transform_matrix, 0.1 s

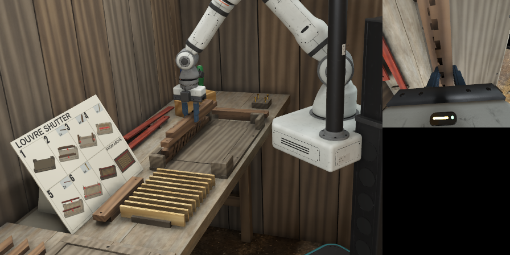R 431 344 110, 0 1 -100, -84 -54 -1, 30. Base. Camera -1087 1289 769, 79 -49 -36, -55 -83 -7
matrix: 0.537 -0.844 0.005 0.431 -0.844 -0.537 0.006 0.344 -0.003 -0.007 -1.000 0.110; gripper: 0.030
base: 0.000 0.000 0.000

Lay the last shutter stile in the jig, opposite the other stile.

matrix: 0.544 -0.839 0.004 0.383 -0.839 -0.544 0.006 0.318 -0.003 -0.007 -1.000 0.115; gripper: 0.019
